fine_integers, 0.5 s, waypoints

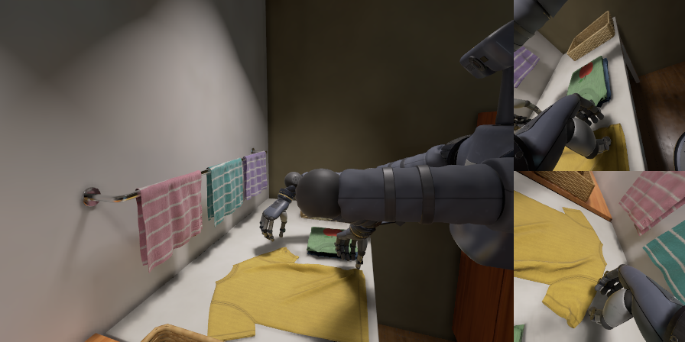R 640 -159 73, 0 0 -100, 50 86 0, 31, tips 14 24 124, 21 70 125, 4 70 125, -12 71 122, -28 72 109. L 357 -128 45, 0 0 -100, -46 89 0, 34, tips 15 -22 124, 21 -71 125, 4 -72 125, -12 -72 121, -28 -74 109. Base. Camera 313 712 492, 41 -89 -18, -91 -41 -3
63992,-15891,7261,8169,30334,-16,3125,1441,2364,12403,2111,6987,12516,359,6991,12496,-1221,7069,12167,-2768,7235,10934,35681,-12816,4539,-7465,30474,56,3443,1504,-2196,12421,2080,-7103,12548,417,-7175,12507,-1237,-7189,12141,-2770,-7368,10921,0,0,0

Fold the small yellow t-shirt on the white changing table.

63990,-15920,7278,8168,30334,-12,3151,1457,2392,12406,2107,6977,12514,362,6953,12493,-1217,7011,12163,-2762,7254,10934,35767,-13001,5151,-1864,31361,101,3114,1510,-2352,12418,2080,-6903,12548,418,-7040,12506,-1238,-7112,12142,-2760,-7385,10872,0,0,0
